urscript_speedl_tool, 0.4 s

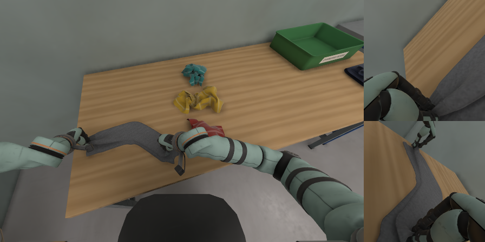R -60 509 209, -7 100 6, -83 -9 55, 0, tips 12 33 105, 18 41 105, 2 40 105. L -379 507 235, -4 100 7, 39 8 -92, 0, tips 13 -30 106, 18 -42 105, 5 -42 106. Base. Head 0 48. Camera 537, 0 83 55, 100 0 0

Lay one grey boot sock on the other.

speedl(in_tool([0.012, -0.014, 0.017, 0.01, 0.02, -0.02]), a=5) # right
rq_move(255) # right
set_thumb([0.000, 0.000, 0.000]) # right
set_index([0.000, 0.000, 0.000]) # right
set_middle([0.000, 0.000, 0.000]) # right
speedl(in_tool([-0.003, 0.020, 0.016, 0.00, 0.00, -0.02]), a=5) # left
rq_move(255) # left
set_thumb([0.000, 0.000, 0.000]) # left
set_index([0.000, 0.000, 0.000]) # left
set_middle([0.000, 0.000, 0.000]) # left
set_base([0.000, 0.000, 0.000])
set_head([0.00, 0.00])
